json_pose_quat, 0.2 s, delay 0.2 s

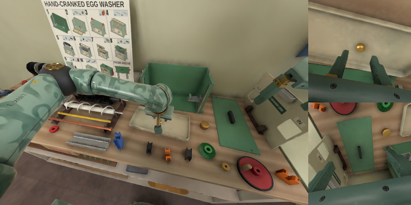R 469 -303 250, 17 0 -98, 1 100 0, 110. L 505 43 42, 34 -3 -94, 9 100 0, 46. Base. Head 11 45. Camera 200 15 455, 69 13 -71, 19 -98 0
{"right": {"position": [0.469, -0.303, 0.250], "rotation": [0.088, 0.004, 0.996, 0.001], "gripper": 0.110}, "left": {"position": [0.505, 0.043, 0.042], "rotation": [0.172, 0.046, 0.984, -0.009], "gripper": 0.046}, "base": [0.000, 0.000, 0.000], "head": [0.190, 0.784]}

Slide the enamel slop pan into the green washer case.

{"right": {"position": [0.468, -0.303, 0.250]}, "left": {"position": [0.505, 0.043, 0.019], "rotation": [0.172, 0.042, 0.984, -0.008]}}
